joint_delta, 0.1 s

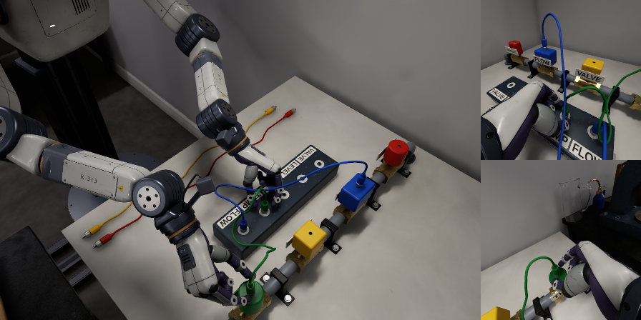R joints 69 20 -59 43 23 -44 108, 873 -249 164, 62 41 -67, 54 -84 -1, 16, tips 15 25 124, 15 69 126, 6 44 72, -10 39 63, -22 40 57. L joints 60 1 -62 52 9 -57 107, 772 -34 79, 38 -46 -80, -78 -62 -1, 16, tips 15 -25 124, 15 -68 125, 7 -44 74, -10 -40 66, -21 -39 59. Torso joints 723. Base. Camera 1020 -456 807, -39 52 -76, 80 60 0

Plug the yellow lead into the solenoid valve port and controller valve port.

R483569500642490421505499t500500500i500500500m500500502r500500501l500500502 L500547503605511431479499t500500500i500500501m500500500l500500500 B500500500
